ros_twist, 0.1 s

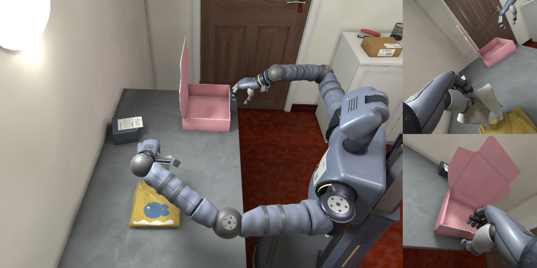R 524 -287 965, 17 0 -99, 98 1 17, 39, tips 15 20 124, 21 74 125, 4 74 125, -13 75 122, -28 76 109. L 707 200 984, 13 -30 -94, -38 86 -33, 0, tips 16 -42 123, 22 -56 126, 4 -53 125, -13 -49 122, -28 -50 110. Base. Camera 255 853 1879, 27 -66 -70, -92 -39 1

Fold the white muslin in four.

right_twist: {linear: {x: 0.000, y: 0.000, z: 0.000}, angular: {x: 0.00, y: 0.00, z: 0.00}}
right_gripper: {position: 0.039}
right_thumb: {thumb_x: 0.000, thumb_y: 0.000, thumb_z: 0.000}
right_index: {index_x: 0.000, index_y: 0.000, index_z: 0.000}
right_middle: {middle_x: 0.000, middle_y: 0.000, middle_z: 0.000}
right_ring: {ring_x: 0.000, ring_y: 0.000, ring_z: 0.000}
right_little: {little_x: 0.000, little_y: 0.000, little_z: 0.000}
left_twist: {linear: {x: -0.027, y: 0.044, z: -0.031}, angular: {x: -0.11, y: -0.05, z: 0.00}}
left_gripper: {position: 0.000}
left_thumb: {thumb_x: 0.000, thumb_y: 0.000, thumb_z: 0.000}
left_index: {index_x: 0.000, index_y: 0.000, index_z: 0.000}
left_middle: {middle_x: 0.000, middle_y: 0.000, middle_z: 0.000}
left_ring: {ring_x: 0.000, ring_y: 0.000, ring_z: 0.000}
left_little: {little_x: 0.000, little_y: 0.000, little_z: 0.000}
cmd_vel: {linear: {x: 0.000, y: 0.000}, angular: {z: 0.00}}
